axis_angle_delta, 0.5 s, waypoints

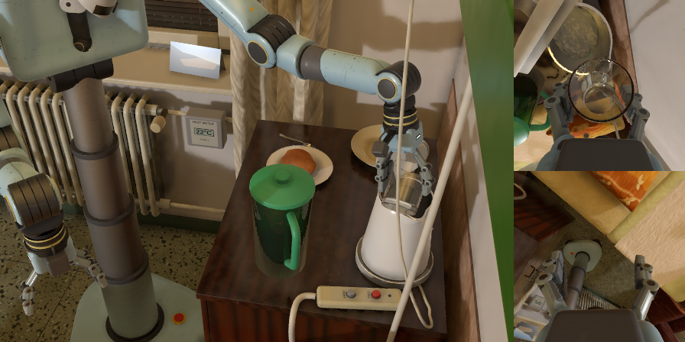R 516 -241 242, 0 0 -100, 0 -100 0, 104. L 668 430 276, 29 1 -96, 91 31 28, 76. Camera 1264 -321 1075, -65 42 -64, 55 83 -1

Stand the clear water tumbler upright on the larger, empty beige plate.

right position: 0.0 0.0 0.0
left position: -0.9 1.0 0.4; rotation: 0.86 0.50 0.00 22.2; gripper: 6.2
